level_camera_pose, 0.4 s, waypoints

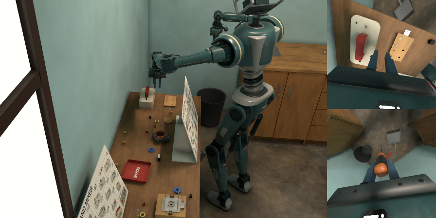R 404 1046 2403, 1 100 0, -58 1 -82, 30. L -19 1152 1948, 0 100 0, 100 0 -1, 21. Base. Camera 1275, 1 56 83, 100 -2 0
R601761851501600500442501418030 L495788737500600500600500499021 B500500500

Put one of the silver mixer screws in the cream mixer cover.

R601761851502600501443502418000 L511802739501600500600499508021
